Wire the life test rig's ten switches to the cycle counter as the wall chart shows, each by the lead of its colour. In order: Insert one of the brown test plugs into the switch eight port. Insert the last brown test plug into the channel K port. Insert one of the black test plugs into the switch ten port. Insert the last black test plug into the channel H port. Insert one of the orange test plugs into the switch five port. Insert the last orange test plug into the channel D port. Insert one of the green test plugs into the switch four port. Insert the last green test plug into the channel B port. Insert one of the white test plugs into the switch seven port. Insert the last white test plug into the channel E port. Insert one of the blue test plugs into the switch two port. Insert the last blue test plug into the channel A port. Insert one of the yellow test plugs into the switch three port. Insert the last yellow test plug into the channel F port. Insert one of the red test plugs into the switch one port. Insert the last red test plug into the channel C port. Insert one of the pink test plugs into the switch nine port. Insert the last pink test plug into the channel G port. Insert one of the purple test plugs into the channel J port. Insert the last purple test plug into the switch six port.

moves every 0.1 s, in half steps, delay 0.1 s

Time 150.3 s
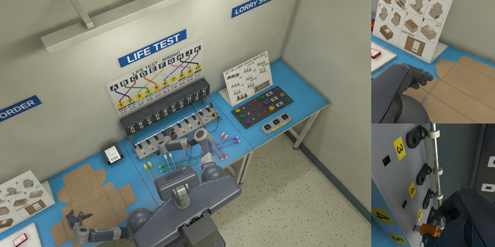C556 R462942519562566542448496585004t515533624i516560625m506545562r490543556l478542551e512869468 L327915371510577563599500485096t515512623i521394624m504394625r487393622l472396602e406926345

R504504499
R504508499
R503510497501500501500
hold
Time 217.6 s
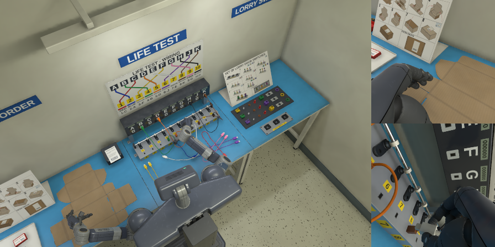C556 R493926527555575538451492587004t516534624i516561625m507545563r490543556l478542551e541908444 L328915371510577563599500485096t515512623i521394624m504394625r487393622l472396602e406926345

R485556533505498477500e466492517
R493548510
R499538499
R501524496t500510497i502490497
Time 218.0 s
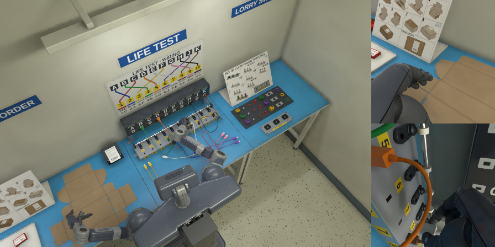C556 R491937536568561540449501586004t516534624i515561625m507545563r490543556l478542550e534905449 L327915371510577563599500485096t515512623i521394624m504394625r487393622l472396602e406926345

R501512499t500505498i501494498
Rl501500501
hold
hold
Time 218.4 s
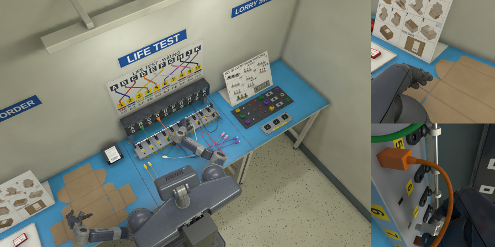C556 R491940536568562541449500586005t516533624i516561625m507545563r490543556l478542551e534906448 L327915371510577563599500485096t515512623i521394624m504394625r487393622l472396602e406926345

hold
hold
R501504496501498499500
R501508493504496499500
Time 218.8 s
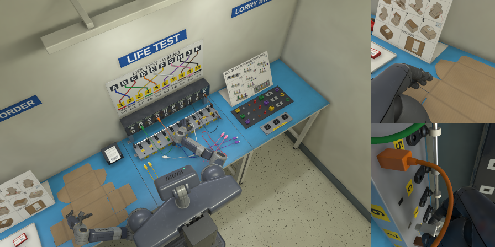C556 R490940536567562541448500586005t516533624i516561625m507545563r490543556l478542551e534906448 L327915371510577563599500485096t515512623i521394624m504394625r487393622l472396602e406926345

R501508496503496500500
R503504500
hold
hold
